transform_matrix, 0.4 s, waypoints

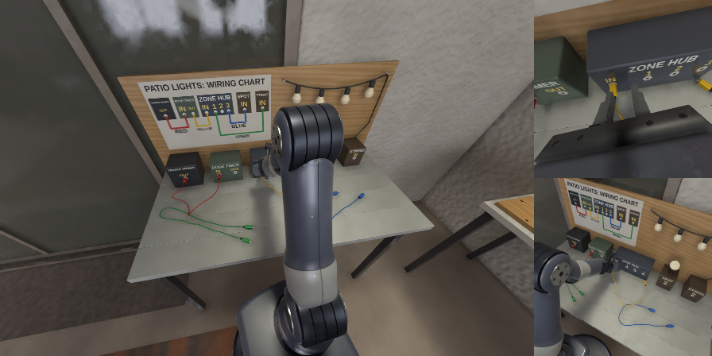R 618 -99 104, 72 -17 -68, -13 -99 11, 31. Camera 18 106 661, 67 -24 -70, -35 -94 -1
matrix: 0.686 -0.126 0.716 0.618 -0.005 -0.986 -0.169 -0.099 0.727 0.112 -0.677 0.104; gripper: 0.031

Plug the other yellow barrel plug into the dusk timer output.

matrix: 0.625 0.177 0.760 0.590 0.143 -0.983 0.112 -0.246 0.767 0.038 -0.640 0.100
